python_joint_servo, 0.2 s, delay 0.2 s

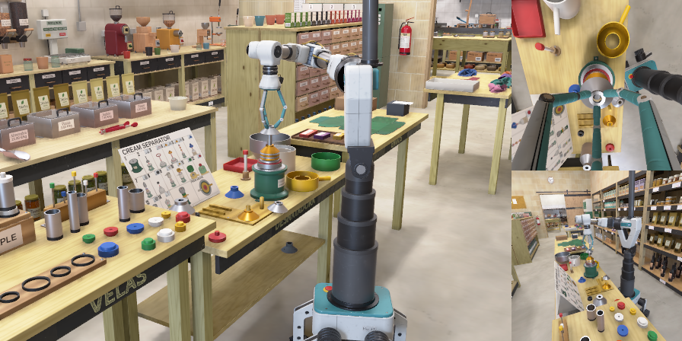R joints 104 70 -90 128 -80 96 114, 349 -238 293, 0 0 -100, -57 82 0, 27, tips 0 -19 199, 18 10 199, -17 10 199. Torso joints 343. Base. Camera 127 1944 773, 12 -95 -29, -99 -13 0
arm.servo_j([1.817, 1.218, -1.574, 2.233, -1.403, 1.677, 1.991])
arm.gripper.move(0.027)
arm.move_thumb(0.000, -0.019, 0.199)
arm.move_index(0.018, 0.010, 0.199)
arm.move_middle(-0.017, 0.010, 0.199)
torso.move(0.343)
base.move(0.000, 0.000, 0.000)

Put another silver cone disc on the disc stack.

arm.servo_j([1.780, 1.224, -1.601, 2.243, -1.451, 1.636, 1.988])
arm.gripper.move(0.013)
arm.move_thumb(0.000, -0.013, 0.198)
arm.move_index(0.009, 0.005, 0.196)
arm.move_middle(-0.008, 0.007, 0.197)
